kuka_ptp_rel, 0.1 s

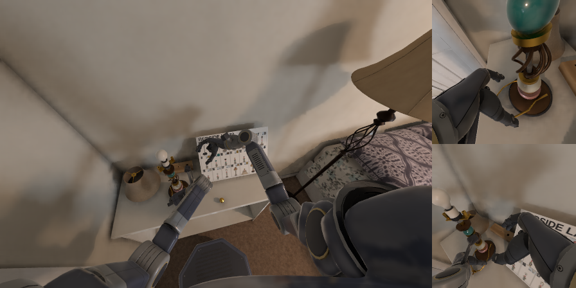R joints 30 25 -37 81 62 -70 -1, 513 -49 267, -24 67 -71, 94 34 0, 70, tips 16 4 125, 24 89 126, 7 89 126, -10 41 66, -22 39 59. L joints -34 19 -7 56 -30 -97 156, 421 102 62, 32 6 -94, 29 -96 4, 96, tips 15 13 123, 23 -105 125, 6 -106 125, -10 -40 66, -21 -39 60. Torso joints 726. Base. Camera 108 -18 842, 62 -15 -77, -23 -97 0

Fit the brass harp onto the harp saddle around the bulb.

R: GRIP(70.0)
L: PTP_REL {A1 0.21, A2 0.49, A3 0.09, A4 -1.86, A5 -0.01, A6 1.35, A7 0.42}
